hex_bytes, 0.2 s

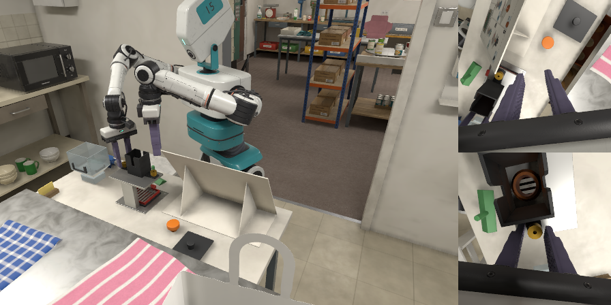R -433 655 1101, 0 100 0, -72 0 -69, 35. L -243 493 919, 0 100 0, 16 0 -99, 36. Base. Camera 810, 0 48 88, 100 0 0

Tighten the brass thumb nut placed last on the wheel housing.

7F5801802800800800B71800800800800800800B71800800800
